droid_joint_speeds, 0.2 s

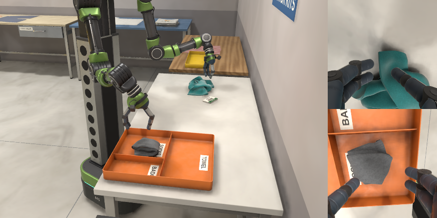R joints 28 20 91 32 -88 127, 579 -424 132, -1 -3 -100, -86 -50 2, 72, tips 0 -45 146, 12 44 147, -12 43 147. L joints 47 4 103 40 -97 108, 414 478 76, 0 0 -100, 84 -54 0, 27, tips 0 23 146, 12 -22 147, -12 -22 146. Torso joints 666. Base. Camera 1372 -1285 762, -55 72 -43, 80 61 0

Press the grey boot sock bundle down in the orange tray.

[-0.03, 0.07, -0.14, 0.07, -0.19, -0.45, 0.08, 0.000, -0.066, 0.002, 0.000, 0.055, 0.002, 0.000, 0.062, 0.002, 0.00, 0.00, 0.00, 0.00, 0.00, 0.00, 0.79, 0.000, 0.000, 0.000, 0.000, 0.000, 0.000, 0.000, 0.000, 0.000, 0.000, 0.000, 0.000, 0.00]
